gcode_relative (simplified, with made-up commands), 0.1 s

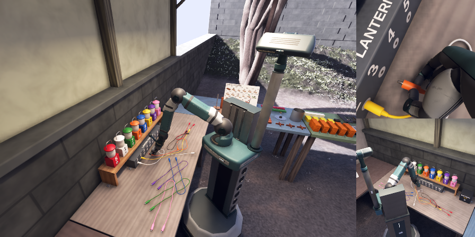R 385 -408 789, 72 -1 -69, -61 -47 -63, 0, tips 18 36 106, 18 58 107, 6 45 63. Base. Camera 815 560 1752, -51 -70 -51, -82 58 2

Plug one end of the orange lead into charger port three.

G91 G1 X0.9 Y-1.7 Z-1.6 A0.0 B0.0 C0.0 S0.0
M100 (thumb) 0.0 -1.8 0.8
M100 (index) 0.5 1.8 0.1
